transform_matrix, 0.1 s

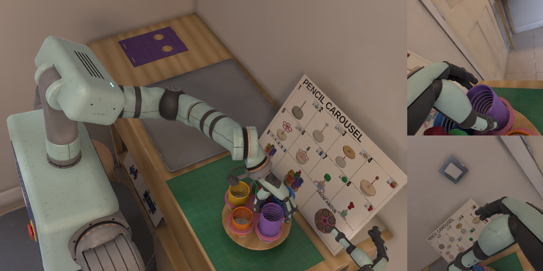R 495 -403 367, 24 97 -7, 90 -25 -37, 81, tips 13 -10 103, 18 89 104, 3 90 105. L 464 -208 168, -16 -18 -97, -68 73 -2, 62, tips 12 -2 104, 18 -78 106, 3 -76 106. Base. Camera 49 -641 1116, 30 58 -75, 89 -45 1
right matrix: 0.372 0.896 0.243 0.495 -0.031 -0.250 0.968 -0.403 0.928 -0.368 -0.065 0.367; gripper: 0.081; thumb: 0.013 -0.010 0.103; index: 0.018 0.089 0.104; middle: 0.003 0.090 0.105
left matrix: -0.713 -0.683 -0.158 0.464 -0.659 0.730 -0.181 -0.208 0.240 -0.025 -0.971 0.168; gripper: 0.062; thumb: 0.012 -0.002 0.104; index: 0.018 -0.078 0.106; middle: 0.003 -0.076 0.106
base: 0.000 0.000 0.000

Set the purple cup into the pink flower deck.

right matrix: 0.372 0.896 0.243 0.495 -0.031 -0.250 0.968 -0.403 0.928 -0.368 -0.066 0.367
left matrix: -0.709 -0.684 -0.172 0.446 -0.655 0.729 -0.198 -0.203 0.261 -0.027 -0.965 0.189; gripper: 0.072; thumb: 0.012 0.002 0.104; index: 0.018 -0.081 0.105; middle: 0.003 -0.081 0.106
